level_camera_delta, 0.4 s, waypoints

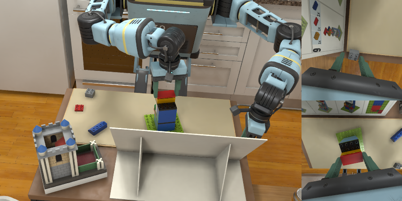R 93 795 965, 0 100 2, -98 1 -18, 63. L 365 906 844, -17 98 -6, 19 9 98, 44. Base. Camera 956, 3 65 76, 100 -5 0

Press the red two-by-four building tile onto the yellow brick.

R501503500500500500490 L500500500 B500500500
